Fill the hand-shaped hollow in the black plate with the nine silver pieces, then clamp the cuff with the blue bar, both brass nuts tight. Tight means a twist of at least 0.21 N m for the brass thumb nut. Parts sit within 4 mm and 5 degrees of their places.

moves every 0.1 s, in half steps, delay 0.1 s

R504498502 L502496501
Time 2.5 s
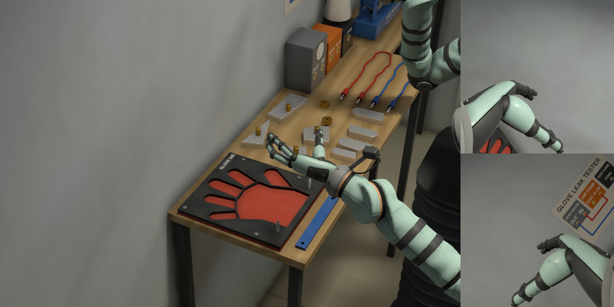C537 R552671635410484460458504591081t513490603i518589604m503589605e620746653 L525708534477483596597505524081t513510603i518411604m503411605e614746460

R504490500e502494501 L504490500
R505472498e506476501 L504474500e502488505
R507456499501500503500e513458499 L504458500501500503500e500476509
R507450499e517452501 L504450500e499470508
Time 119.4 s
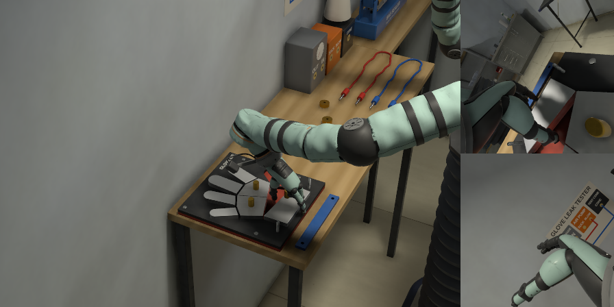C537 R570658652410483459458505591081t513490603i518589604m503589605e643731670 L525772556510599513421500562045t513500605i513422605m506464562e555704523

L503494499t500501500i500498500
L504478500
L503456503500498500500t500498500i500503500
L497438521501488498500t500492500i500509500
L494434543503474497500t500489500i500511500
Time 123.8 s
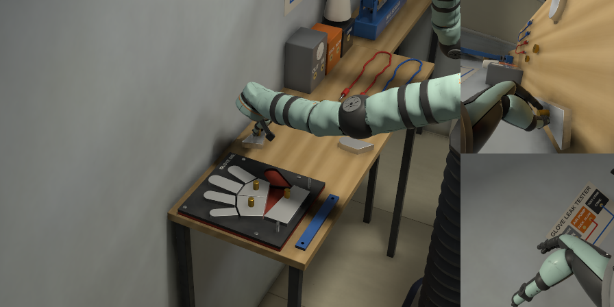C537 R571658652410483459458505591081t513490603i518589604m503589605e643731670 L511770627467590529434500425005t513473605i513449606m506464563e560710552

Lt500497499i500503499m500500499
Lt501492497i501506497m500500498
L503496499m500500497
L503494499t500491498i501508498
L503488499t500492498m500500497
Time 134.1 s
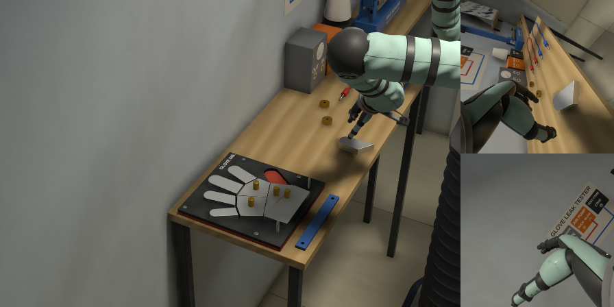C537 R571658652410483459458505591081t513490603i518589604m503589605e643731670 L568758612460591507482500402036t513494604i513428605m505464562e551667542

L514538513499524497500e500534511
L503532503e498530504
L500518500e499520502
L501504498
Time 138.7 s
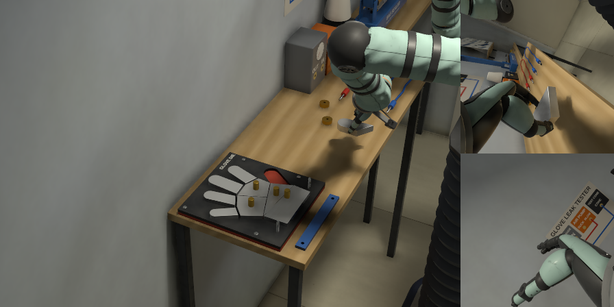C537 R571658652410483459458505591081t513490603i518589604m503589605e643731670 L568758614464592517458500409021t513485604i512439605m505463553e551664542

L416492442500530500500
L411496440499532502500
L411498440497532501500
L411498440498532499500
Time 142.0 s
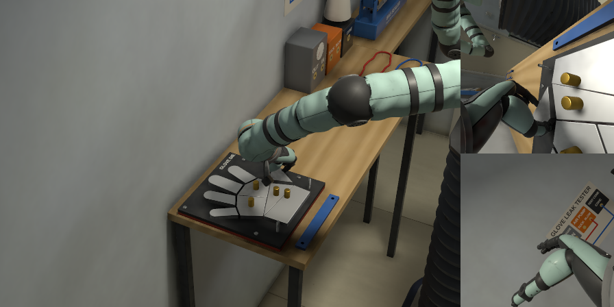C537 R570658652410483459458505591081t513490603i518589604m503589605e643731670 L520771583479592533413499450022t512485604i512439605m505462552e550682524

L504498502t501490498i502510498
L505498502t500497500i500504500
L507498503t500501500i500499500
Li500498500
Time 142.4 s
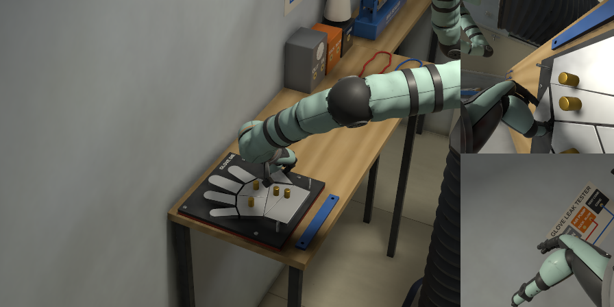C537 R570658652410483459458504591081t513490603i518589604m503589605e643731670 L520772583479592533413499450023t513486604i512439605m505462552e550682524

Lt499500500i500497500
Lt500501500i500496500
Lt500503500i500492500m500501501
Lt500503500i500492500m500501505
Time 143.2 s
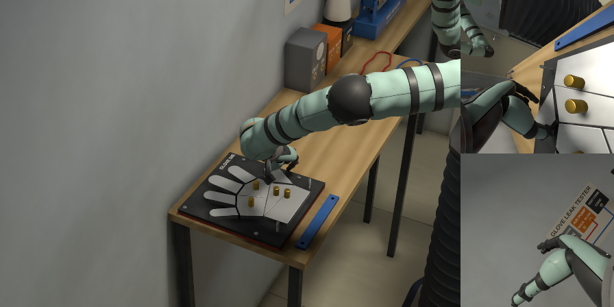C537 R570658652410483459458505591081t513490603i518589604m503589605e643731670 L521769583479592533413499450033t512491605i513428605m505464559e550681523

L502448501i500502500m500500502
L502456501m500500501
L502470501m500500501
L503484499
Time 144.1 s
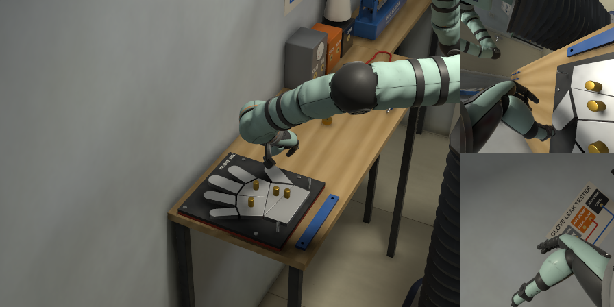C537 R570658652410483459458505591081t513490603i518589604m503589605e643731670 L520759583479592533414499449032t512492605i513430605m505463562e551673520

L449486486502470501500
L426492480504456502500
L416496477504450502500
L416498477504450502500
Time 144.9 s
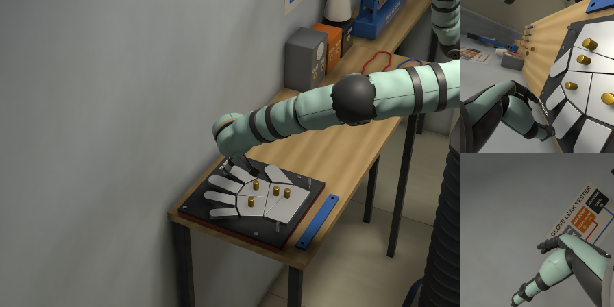C537 R570658652410484459458505591081t513490603i518589604m503589605e643731670 L493758575464591520452501412032t512492605i513430605m505463562e551679520

L496508498
hold
hold
hold
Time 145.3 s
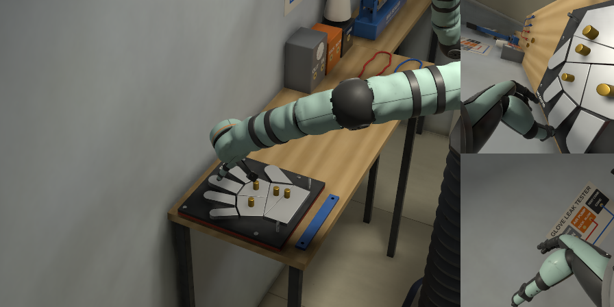C537 R570658652410483459458504591081t513490603i518589604m503589605e643731670 L490761575463591519457501410032t512492605i513430605m505463562e551682521

L498500486499490502500t501495500i500505500
L492506468499480502500
L489512456501474503500t501500500i500501500
L488516453501472503500t500496500i500505500m500500499
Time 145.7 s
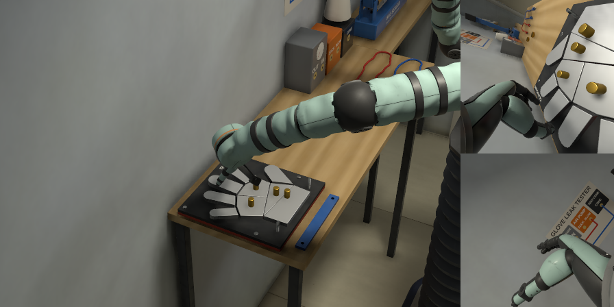C537 R570658652410483459458505591081t513490603i518589604m503589605e643731670 L488762570460590515466500406027t513488605i513434605m505463562e551681518

L493518466499480502500t500499500i500501500m500500501
L498518484499490502500t500496500i500504500m500500499
L502510496t499500500i500499500m500500501
L504502502
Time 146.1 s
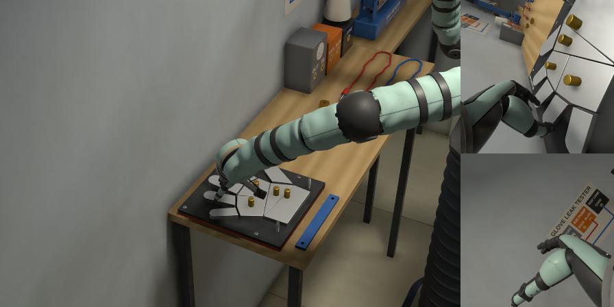C537 R570658652410483459458504591081t513490603i518589604m503589605e643731670 L487767564457590510478500402024t513486605i513436605m505463562e552684514

Lt500501500
hold
L503496499
L505506498
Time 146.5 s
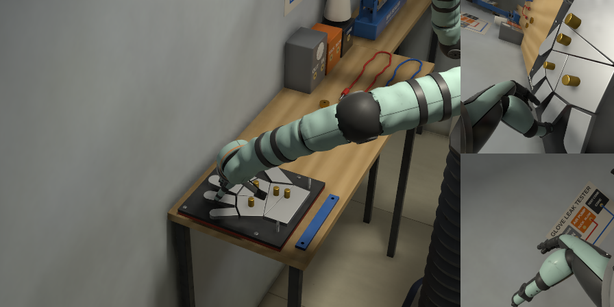C537 R570658652410483459458504591081t513490603i518589604m503589605e643731670 L487767564457590510478500402025t513487605i513435605m505463563e552684514

L510514498500502500500
L507516499
L504514500
L504508502
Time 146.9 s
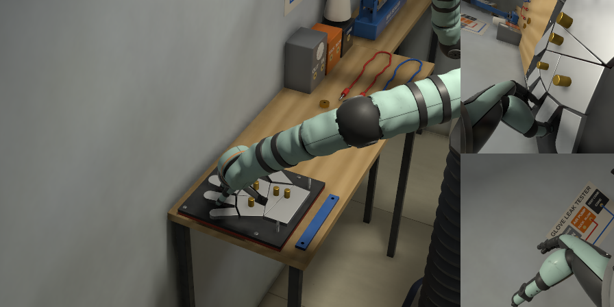C537 R570658652410484459458505591081t513490603i518589604m503589605e643731670 L487771563458590510477500403025t513487605i513436605m505463563e553687514

L504500502
Li500498501
Lt500497500i500502501
Lt500495500i500505500
Lt500495500i500506500
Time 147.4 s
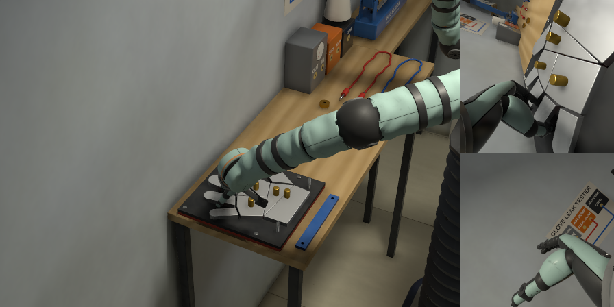C537 R570658652410483459458505591081t513490603i518589604m503589605e643731670 L487771563458590510477500403023t513486605i512438606m505463563e553688514

Lt500495500i500507500
Lt500495500i500506500
Lt500499500i500503500
Lt501494499i501507498m500500499
Lt501489497i502512496m500500497
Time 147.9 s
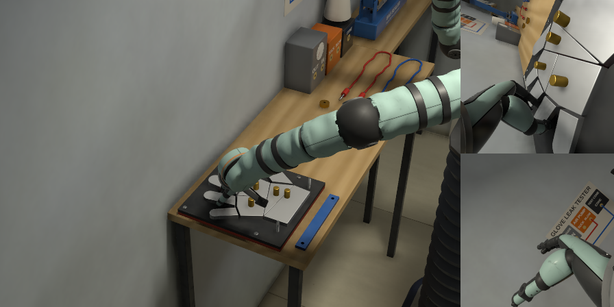C537 R570658652410483459458504591081t513490603i518589604m503589605e643731670 L487771563458590510477500403017t512482605i512442606m505463563e553688515

Li502511497
Lt501494499i501507499m500500497
Lm500500497
hold
Li501507498m500500497
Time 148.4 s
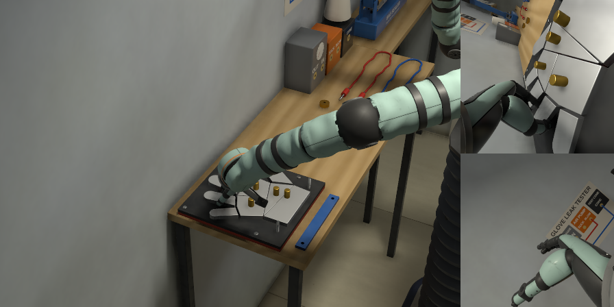C537 R570658652410483459458504591081t513490603i518589604m503589605e643731670 L487771563458590510477500403016t512482605i513443606m505463558e553688515

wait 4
L504494500
L504490502
L502468501
L502448501e497456497
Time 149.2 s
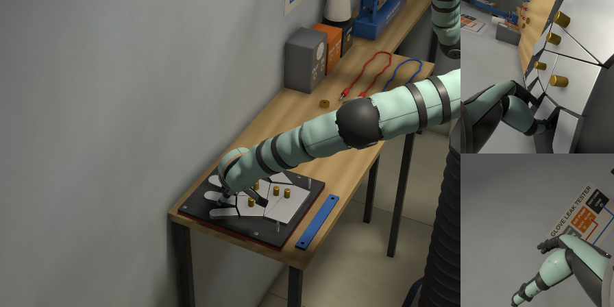C537 R570658652410484459458505591081t513490603i518589604m503589605e643731670 L487771563458590510477500403016t513482605i513443605m505463556e553687514

L504442500t500493498m500499499
L506444501
L504464502t500491498i501509498m500500498
L502486501t500490498i501510497m500500498
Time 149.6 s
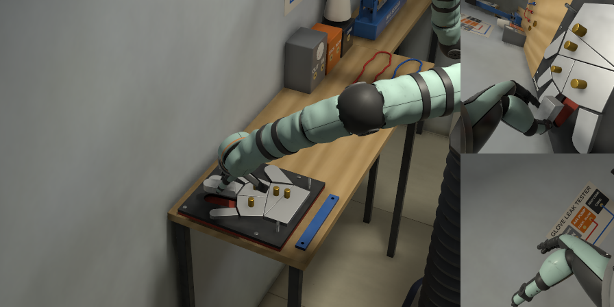C537 R570658652410483459458504591081t513490603i518589604m503589605e643731670 L488760563457590510477500403016t513482604i513443605m505462555e553677512

Lt500489498i501512497
Lt501487498i502513497
Lt501486497i502514496
Lm500500499
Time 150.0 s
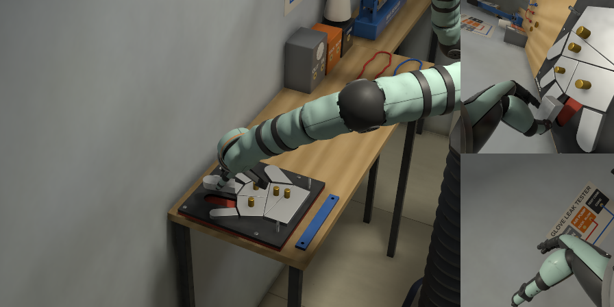C537 R570658652410484459458505591081t513490603i518589604m503589605e643731670 L487759563458590510477500403016t513482604i513444605m505462553e553677512

hold
hold
hold
hold
L505486513500506504500
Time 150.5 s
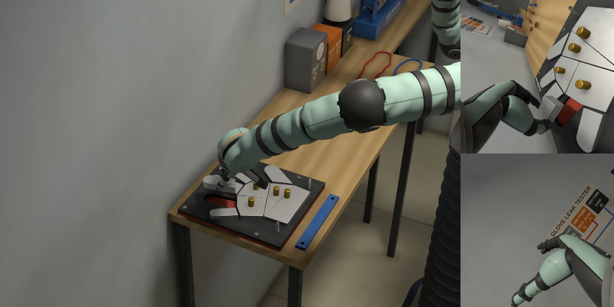C537 R570658652410483459458505591081t513490603i518589604m503589605e643731670 L487759563458590510477500403016t513481604i513444605m505462552e553677512

L508480530500512511500
L510492551499520517500
L513510563499528522500
L510532546499520517500
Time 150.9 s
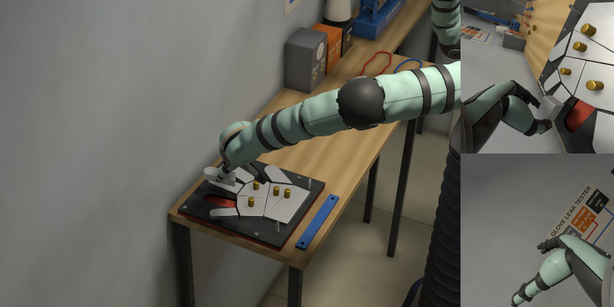C537 R570658652410483459458504591081t513490603i518589604m503589605e643731670 L488758570452587514469498405016t513481604i513444605m505463552e552676513

L505546522500510509500
L506540507
L504528500
L504512500
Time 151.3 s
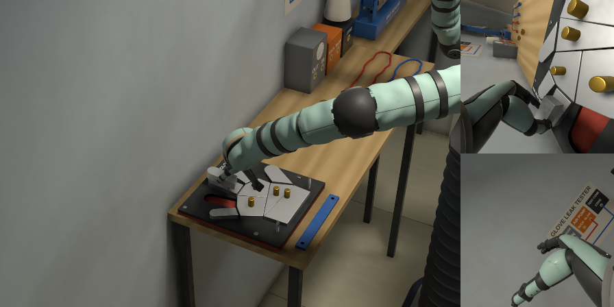C537 R570658652410484459458505591081t513490603i518589604m503589605e643731670 L489766576447583519459495409016t513481604i513444605m505462552e552685517

hold
hold
hold
L501502498505506494500
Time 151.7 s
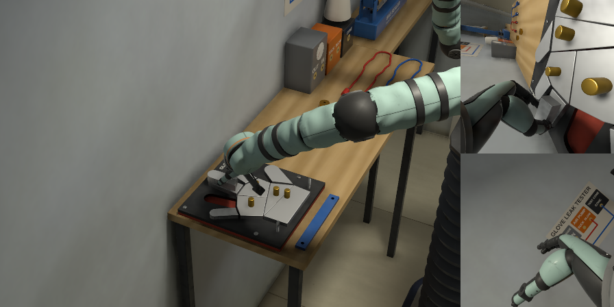C537 R571658652410483459458504591081t513490603i518589604m503589605e643731670 L489768576447582519459495409016t512482604i512444605m505463552e552686518

L501502498509512489500
L501502498509514489500
L503504499507512490500
hold
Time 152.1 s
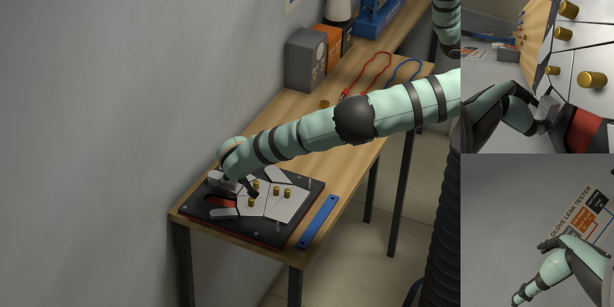C537 R571658652410483459458504591081t513490603i518589604m503589605e643731670 L489768576453584527453502412016t512482604i512444605m505463552e552690521

L504502500501502498500
hold
hold
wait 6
L504498500506502496500
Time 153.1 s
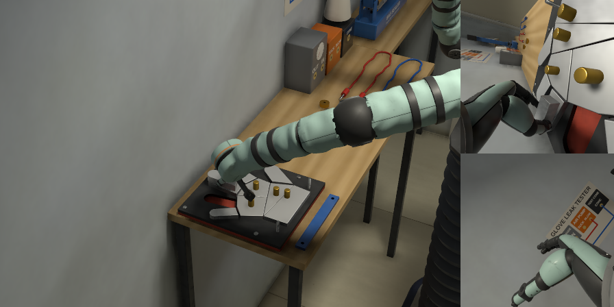C537 R571658652410483459458504591081t513490603i518589604m503589605e643731670 L489768576456585530451505413016t512482604i512444605m505463552e552692522

L505498498514504493500
L504502500511502494500
L504508500
L506510501
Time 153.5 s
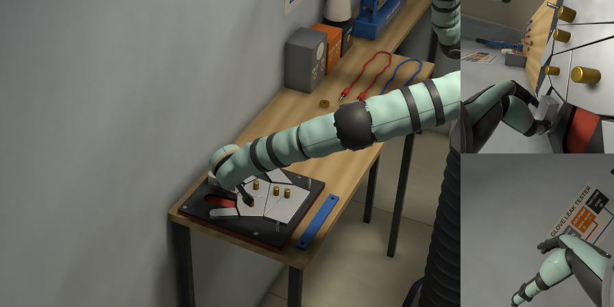C537 R570658652410483459458505591081t513490603i518589604m503589605e643731670 L489768576459584536450512414015t511481604i512444605m505463552e553696523

L506512501
L504514502
L504514502t506486497i502513496
hold
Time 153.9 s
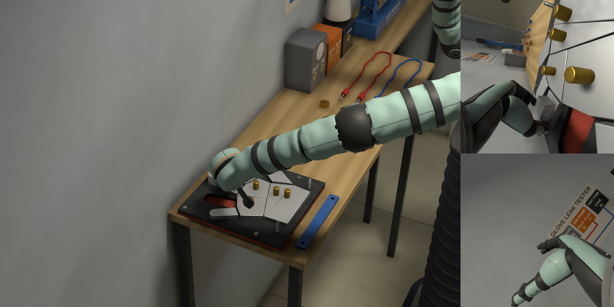C537 R571658652410483459458504591081t513490603i518589604m503589605e643731670 L489770576459584536450513414015t509481604i512444605m505463552e553698525

L504510502t505490499i501510498
L504510502t502496500i501503500
L505510502t500501500i500499500
Lt501502500
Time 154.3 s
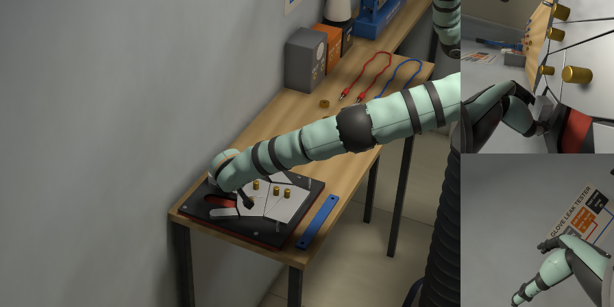C537 R571658652410483459458504591081t513490603i518589604m503589605e643731670 L489770576459584536450512414016t508481604i512443605m505463552e553699526

Lt502503500i500499499
Lt503503501i500498500
Lt505505501i500493500m500500502
Lt506504501i501492500m500501505
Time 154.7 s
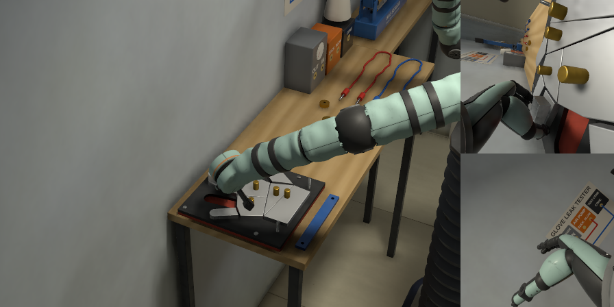C537 R570658652410484459458505591081t513490603i518589604m503589605e643731670 L489772577459584536450512414022t507486604i512441605m505463552e553699526

Lt507502501i500497500m500502506
L503498499495500491500t508507501i500495500m500501506
L501498498491498481500t509508500i500496500m500500505
L504496500491496481500t510509500e519552579
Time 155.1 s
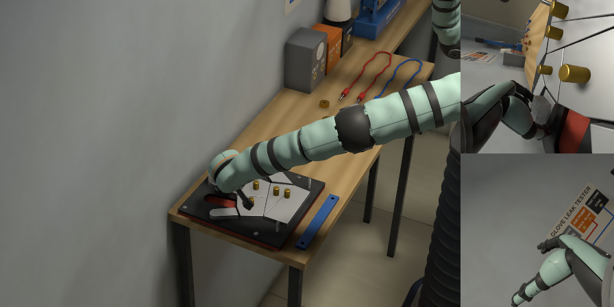C537 R571658652410483459458504591081t513490603i518589604m503589605e643731670 L489771577461585535450512414025t508487604i513435605m505464559e553700528

L506498501496498489500t510509500i500498500
Lt510507500
Lm500500501
Lt510506500
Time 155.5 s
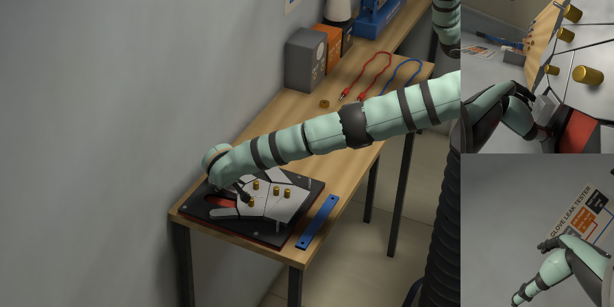C537 R571658652410483459458505591081t513490603i518589604m503589605e643731670 L489771577468589531452513413033t511493604i513431605m505464562e556706538

Lt510505501
Lt510505501
L502500496496498500500t511505501e486470467
L502492496489494504500e475430429
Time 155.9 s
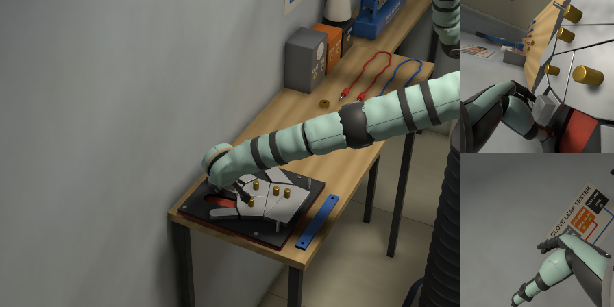C537 R571658652410483459458505591081t513490603i518589604m503589605e643731670 L489771577467589531452513413033t512493604i513431605m505464562e556706538

L504484495488490508500e478426431
L505482498492494507500t505501500e492456464
L506486501497498503500t494495500e498486490
Lt492494499
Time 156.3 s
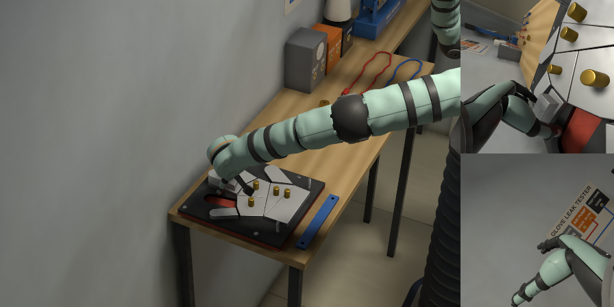C537 R570658652410484459458504591081t513490603i518589604m503589605e643731670 L489769576462590522456503410038t521497605i513431605m505464562e552692526

Lt493502499i500502500
Lt496499499i500505500
L503498499t498495500i500505500
Lt499494500i500505500
